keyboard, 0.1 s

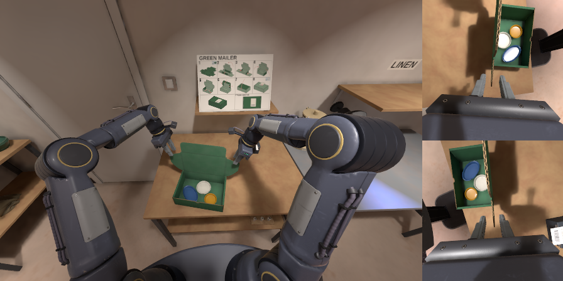R 121 531 444, -30 95 3, 17 2 99, 30. L -202 530 497, 30 95 -7, -17 -2 -99, 30. Base. Camera 768, 0 68 74, 100 0 0

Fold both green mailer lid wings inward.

R> f9 x20 L> a1 f9 x21
